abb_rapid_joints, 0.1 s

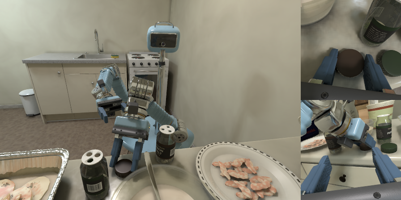R joints -24 14 12 100 94 26 64, 508 142 974, 42 91 0, 91 -42 0, 74. L joints -54 62 -124 70 66 73 161, 627 287 930, 67 28 -69, 38 -92 0, 47. Torso joints 239. Camera 834 505 1251, -75 -51 -41, -57 82 3
T_ROB_R: MoveAbsJ [-23.7,14.4,12.0,99.7,94.4,26.2,63.9], vmax, fine, tool0;
T_ROB_R: g_MoveTo 74.4;
T_ROB_L: MoveAbsJ [-53.9,61.7,-124.4,70.2,65.6,72.7,160.9], vmax, fine, tool0;
T_ROB_L: g_MoveTo 47.0;
Set_torso [239.4];

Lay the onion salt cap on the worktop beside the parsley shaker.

T_ROB_R: MoveAbsJ [-23.2,14.1,11.6,99.7,93.3,27.0,64.8], vmax, fine, tool0;
T_ROB_L: MoveAbsJ [-53.7,61.8,-124.3,70.0,65.4,72.9,161.1], vmax, fine, tool0;
T_ROB_L: g_MoveTo 37.5;
